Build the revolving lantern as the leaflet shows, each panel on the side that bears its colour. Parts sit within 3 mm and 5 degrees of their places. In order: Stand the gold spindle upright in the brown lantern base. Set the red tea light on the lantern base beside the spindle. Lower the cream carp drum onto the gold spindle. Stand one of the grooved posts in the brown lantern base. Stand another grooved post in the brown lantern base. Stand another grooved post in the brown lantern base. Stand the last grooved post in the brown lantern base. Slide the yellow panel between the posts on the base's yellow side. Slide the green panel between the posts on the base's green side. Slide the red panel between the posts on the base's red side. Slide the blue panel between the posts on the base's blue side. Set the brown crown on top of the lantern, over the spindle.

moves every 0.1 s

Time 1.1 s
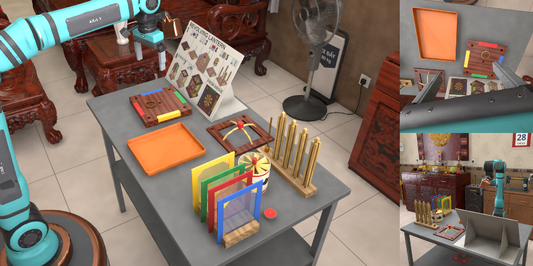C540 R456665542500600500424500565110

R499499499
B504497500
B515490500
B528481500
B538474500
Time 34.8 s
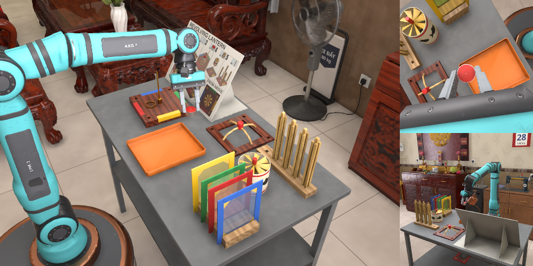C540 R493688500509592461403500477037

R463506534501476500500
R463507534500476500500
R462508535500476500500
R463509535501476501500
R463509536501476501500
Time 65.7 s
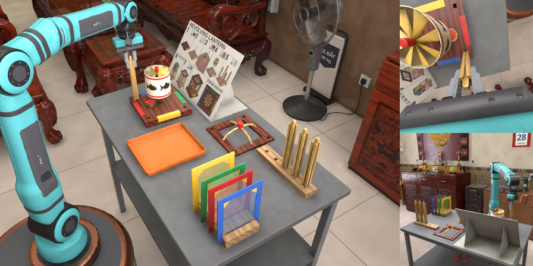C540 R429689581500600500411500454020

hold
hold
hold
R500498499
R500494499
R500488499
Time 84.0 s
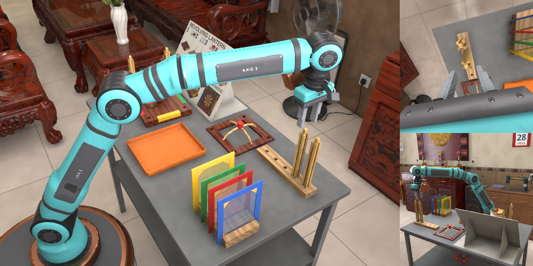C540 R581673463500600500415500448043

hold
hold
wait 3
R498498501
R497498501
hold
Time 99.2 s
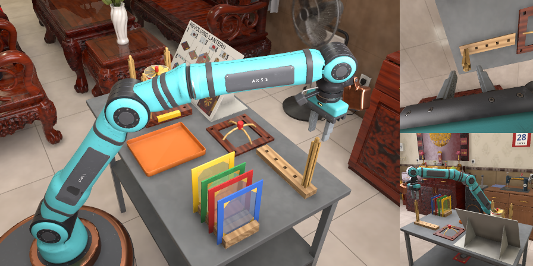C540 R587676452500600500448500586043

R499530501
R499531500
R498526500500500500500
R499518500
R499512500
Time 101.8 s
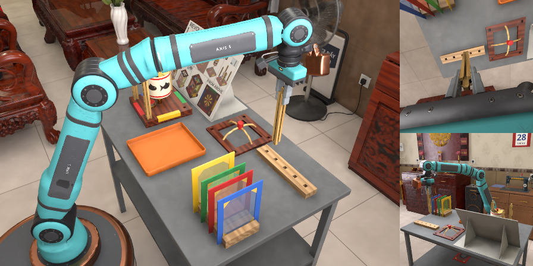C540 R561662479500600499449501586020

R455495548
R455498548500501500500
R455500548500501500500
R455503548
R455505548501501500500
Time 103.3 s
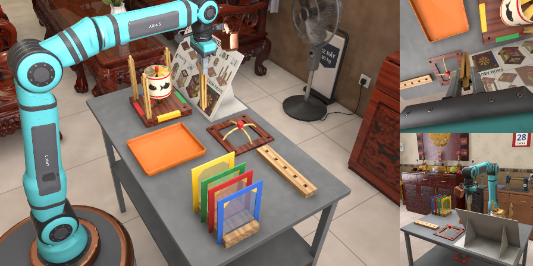C540 R501675544500600499453501588020

R458517545
R462516540
R469513533
R478510524
R485507515
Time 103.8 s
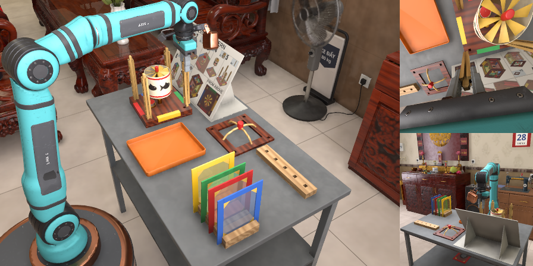C540 R486681561500600499454501589020

R491504508
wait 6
R500499499
hold
hold
hold
R499499499
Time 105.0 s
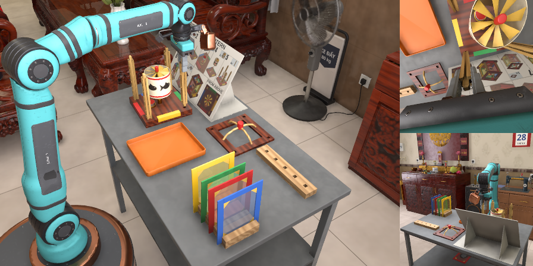C540 R483683564500600500454500589020

R499501499
R499502499
R499504500
R499504500
R499505500
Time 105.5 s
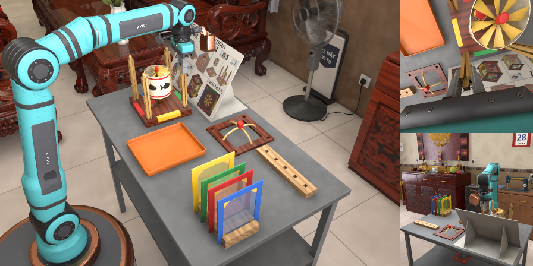C540 R483685564500600500454500589020

R499504499
R499504499
R500504499
R500505499
R499505499
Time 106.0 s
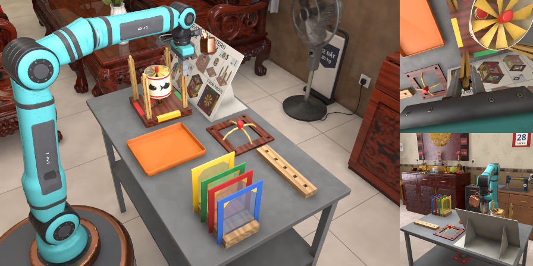C540 R483688564500600500454500589020

R499505499
R499504500
hold
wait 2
R499499499
hold
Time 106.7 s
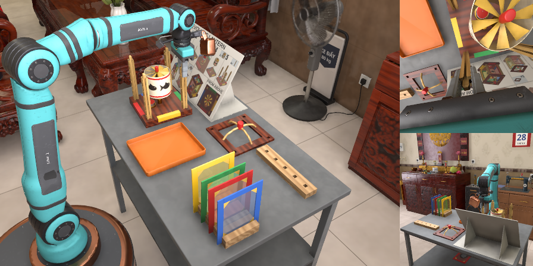C540 R483689564500600499454500589020

hold
hold
R499499500500500500514
hold
hold
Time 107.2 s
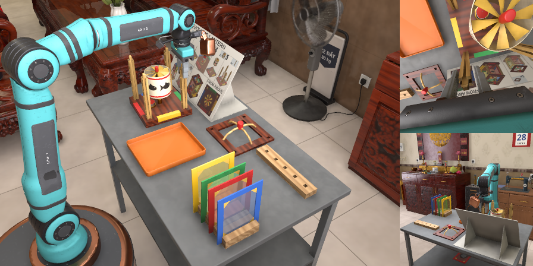C540 R483689564500600500454500589034

hold
R500496499
R500491499
R500484499
R499473499
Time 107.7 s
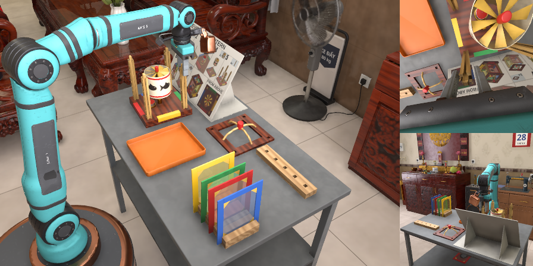C540 R483686564500600500454500589034

R499465498
R500462495
R503462487
R507461474
R510463461
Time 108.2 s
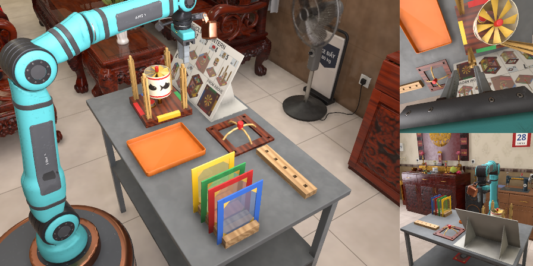C540 R485669558500600500454500589034

R511470449
R512480442500499500500
R513490439
R513496438500499499492
R512500437499499499500
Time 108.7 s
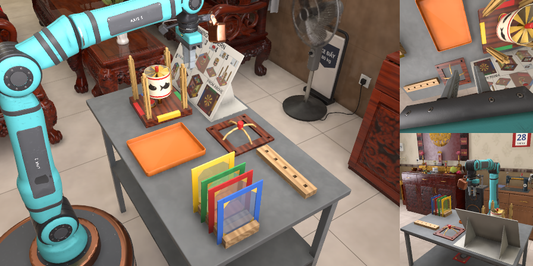C540 R491662531500600501453499588026

R512502436
R512503437499499500500
R512504437
R512503437500498500500
R512504437
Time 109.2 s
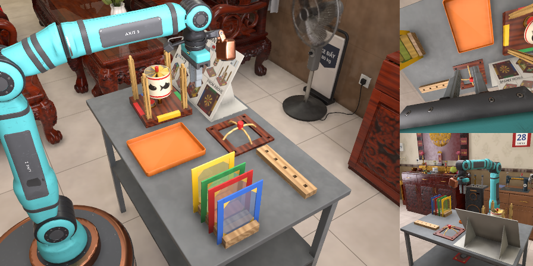C540 R497664502499600501451499587026

R512503437
R511503437499499499500
R511504437
R512505437
R512506437499499500500
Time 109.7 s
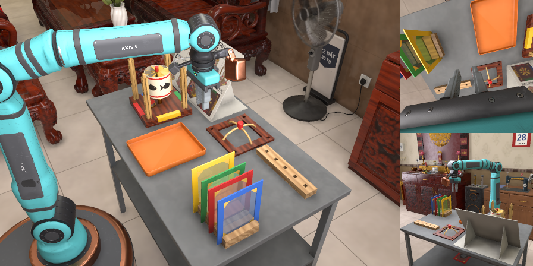C540 R503666474500600501450499587026

R512508437499498500500
R511511438
R511516439
R511522442
R509528449
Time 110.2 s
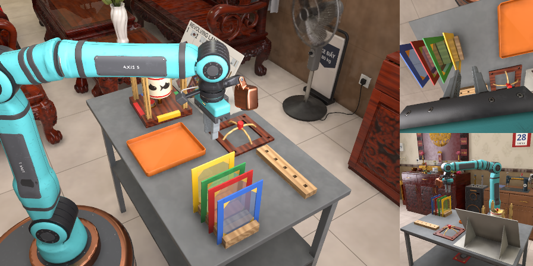C540 R509673446499600501449499586026

R506530463499499499500
R503529477
R501522489
R500515495499500500500
hold
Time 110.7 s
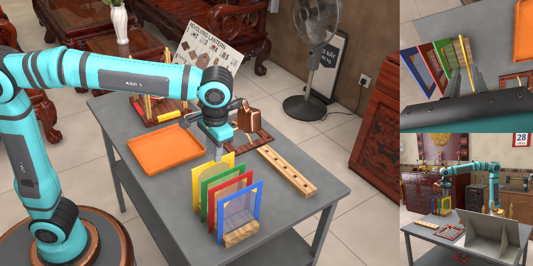C540 R511684438500600500448500586026

hold
hold
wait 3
R498499501
hold
hold
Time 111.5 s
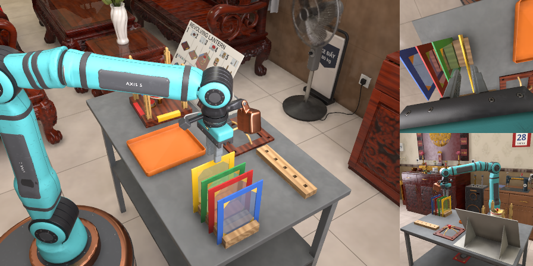C540 R511684438500600500448500586026

hold
R500503500
R500509500
R501515500
R500517499
R499515499
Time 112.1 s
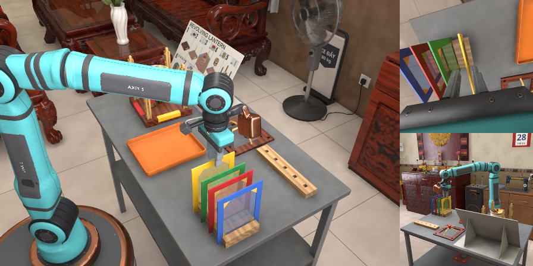C540 R511689438500600500448500586026

R498511500
hold
R499501500
hold
R499499500500500500474
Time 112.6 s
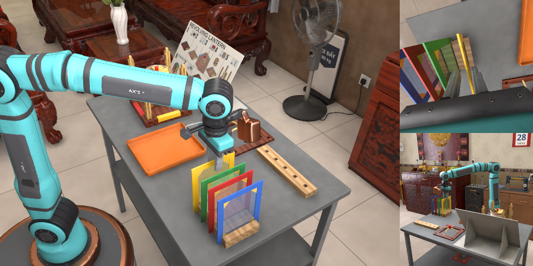C540 R511693438500600500448500586026

hold
hold
hold
R499495500
R499489500
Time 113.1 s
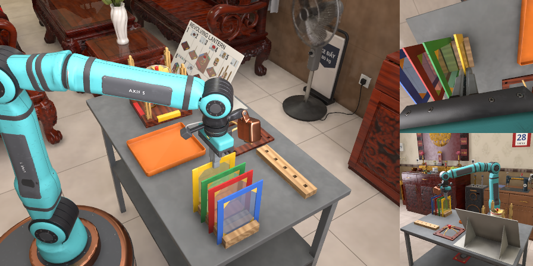C540 R511692438500600500448500586003

R499482500
R498476499
R498469500
R498462502
R495457510
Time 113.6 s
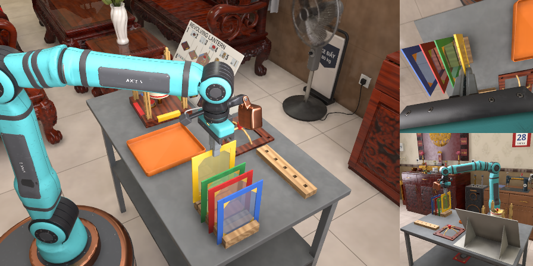C540 R511679439500600500448500586003

R491453520
R486453532
R483458541
R479464548500501500500
R476468551
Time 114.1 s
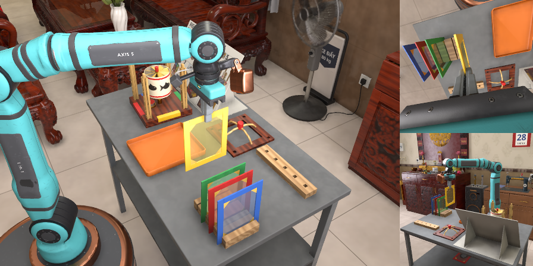C540 R506662453500600499449501586003

R474469551
R472469549501501500500
R471470549501502500500
R471472551
R473476553
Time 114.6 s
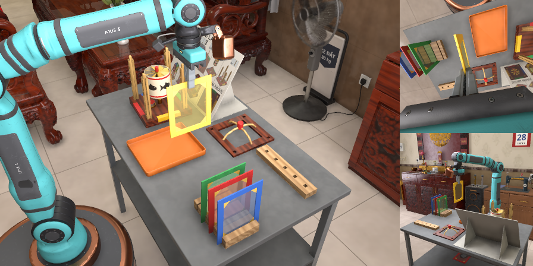C540 R492647478500600499450501587003

R474479555501501500500
R476482557501502500500
R476484559
R478487559
R478487559501501501500
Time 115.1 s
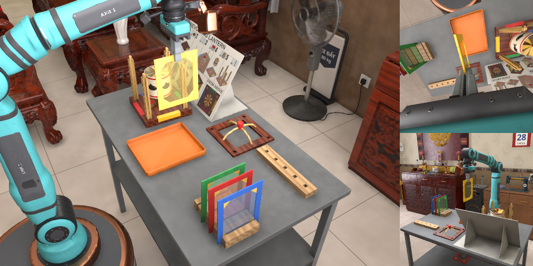C540 R482640505501600499452501588003

R479488560
R479489560501502500500
R480490561
R479490560
R480491560
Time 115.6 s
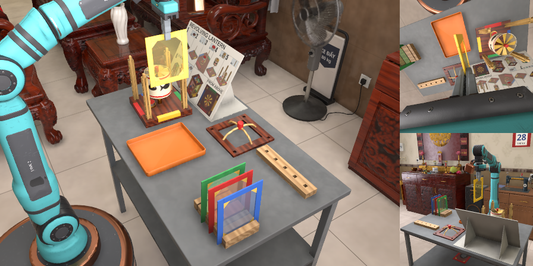C540 R472635532501600499454501589003

R481492559500501501500
R483493553
R486495543
R490496530
R493497519501500500500
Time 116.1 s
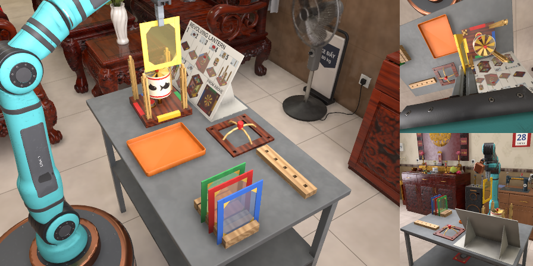C540 R466632553500600499454501589003

R496499511
hold
hold
hold
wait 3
R500499498
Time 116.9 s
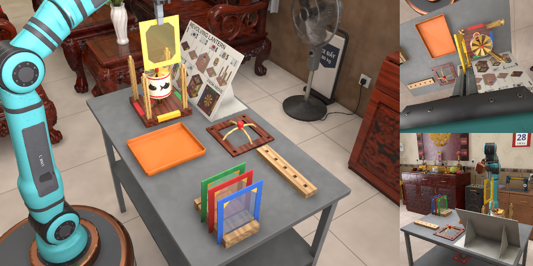C540 R465633555500600500454500589003

hold
hold
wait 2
R499500499
R500502499
R500503499
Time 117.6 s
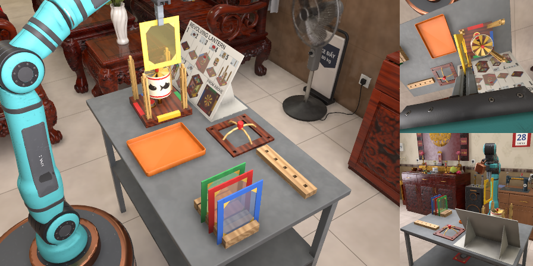C540 R465633554500600500454500589003

R500504499
R499504499
R499505499
R499505499
R499505499
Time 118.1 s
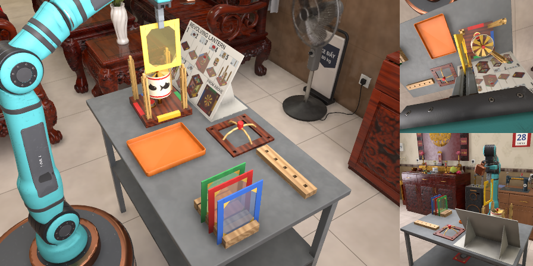C540 R465636554500600500454500589003

R499504499
R499504499
R499505499
R499505499
R499505499
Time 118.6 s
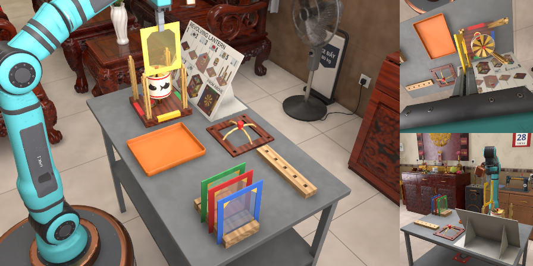C540 R465639554500600500454500589003

R499504499
R499504499
R499505499
R499505500
R499505500
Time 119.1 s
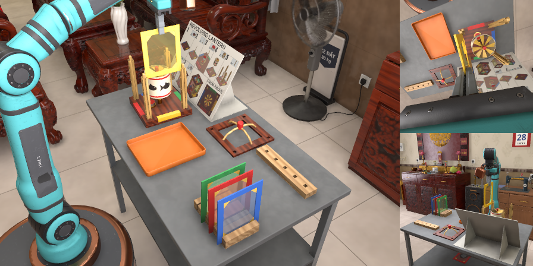C540 R465641554500600500454500589003

hold
hold
hold
R500504499
R500511499
R499521499
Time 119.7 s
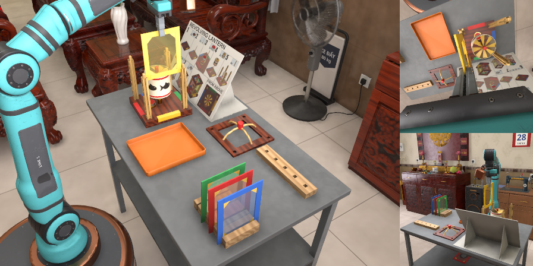C540 R466644554500600500454500589003

R499529499
R499534499
R499535499
R499535499
R499535499
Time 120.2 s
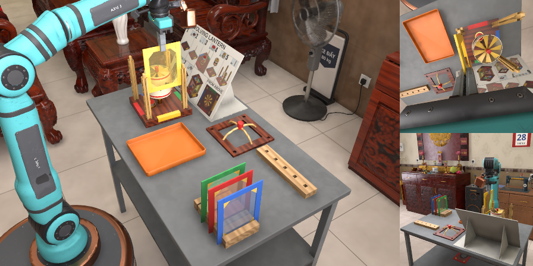C540 R465659554500600499454500589003

R499535499
R499535499
R499535499
R500534499
R500532499
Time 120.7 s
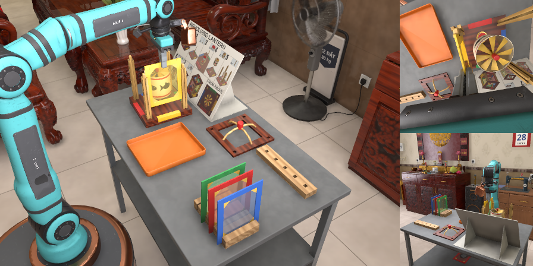C540 R465674554500600500454500589003

R499528499
R499521499
R499513500
R499508500
R499506500
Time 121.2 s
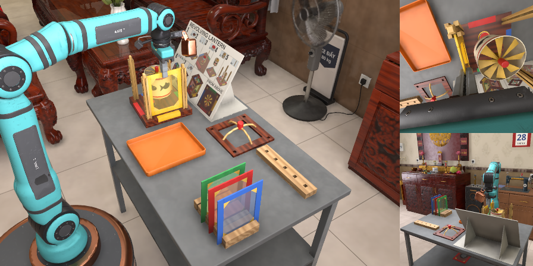C540 R465686554500600500454500589003

hold
R500501499
hold
hold
R499499500
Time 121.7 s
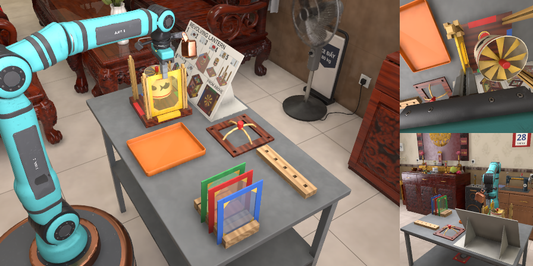C540 R465686554500600500454500589003

hold
hold
hold
R500499499500500500516
hold
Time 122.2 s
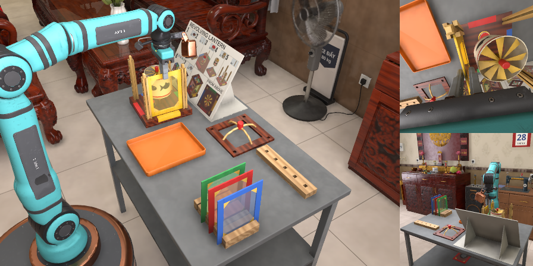C540 R465687554500600499454501589018

hold
hold
hold
R499495499
R499489499
R499483499
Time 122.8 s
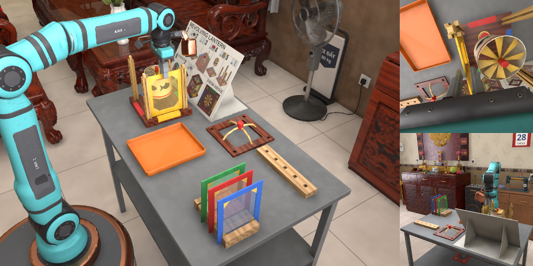C540 R465684554500600499454501589019

R499481499
R501484494
R504488488
R510490474
R515489461
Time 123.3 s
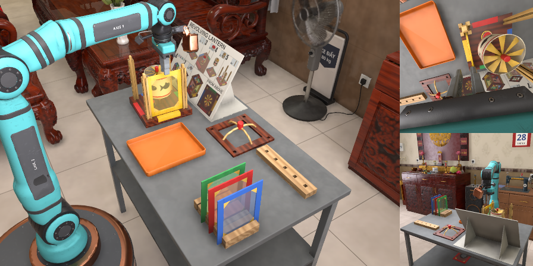C540 R468678549500600499454500589019

R519487449
R522485444
R523486441500499500500
R524486440
R524487440
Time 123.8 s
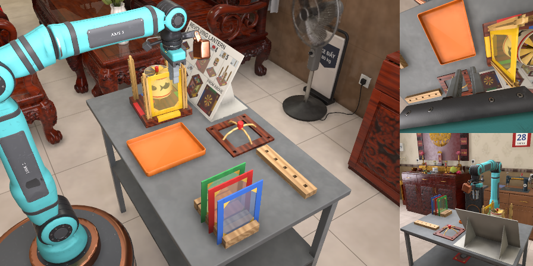C540 R478672523499600500454499589019

R524487440500499499508
R524488440499498499500
R524488440
R526490440
R527492440499499500500
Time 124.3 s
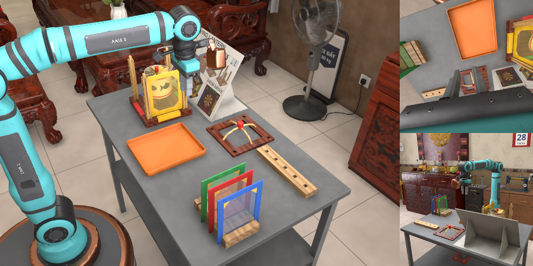C540 R489668499500600500452500588027

R527494440
R526497440499498499500
R525500439
R524503439
R524504439499499500500
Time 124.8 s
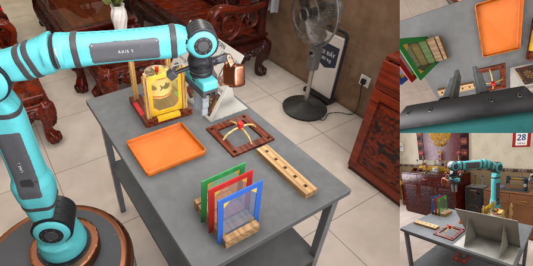C540 R503668468500600500450500587027

R522505439
R521506438499499500500
R520509438499499499500
R519514440
R518519442499499500500
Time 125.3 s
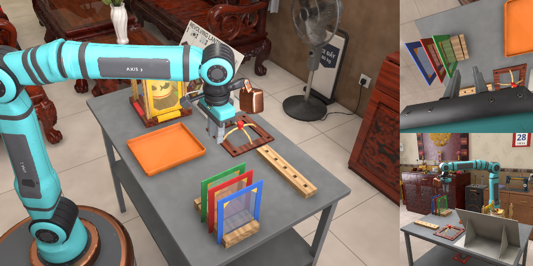C540 R513672441500600500449500586027

R515525452499499500500
R511529464
R505526479
R502520490
R500511496
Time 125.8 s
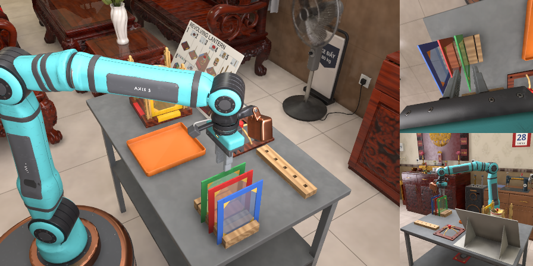C540 R517683428500600500448500586027

hold
hold
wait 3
R498498501
hold
hold
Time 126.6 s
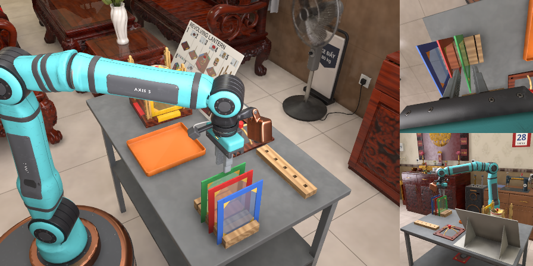C540 R517685428500600499448500586027

hold
R499503500
R500508500
R500514500
R500517500
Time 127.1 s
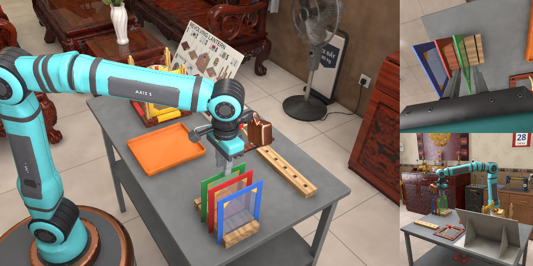C540 R517687428500600499448500586027

R498515500
R498511500
hold
R499501499
hold
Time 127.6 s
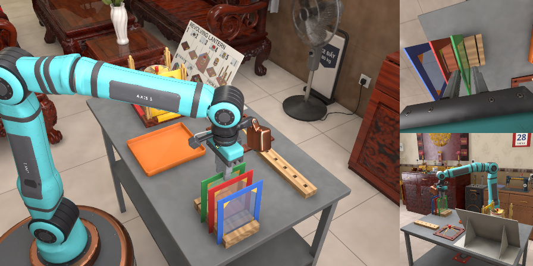C540 R517692428500600499448500586027

R499499500501500500474
hold
hold
hold
R498495500
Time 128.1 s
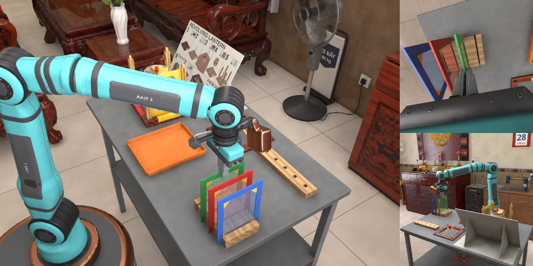C540 R517692428500600500448500586003

R498489500
R498482500
R499475500
R499468501
R498462503
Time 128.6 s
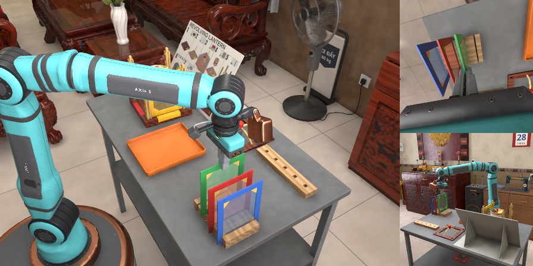C540 R517683429500600500448500586003

R495456511500498500500
R492453522500496500500
R488454535500493500500
R486460545500491500500
R484466552500487500500
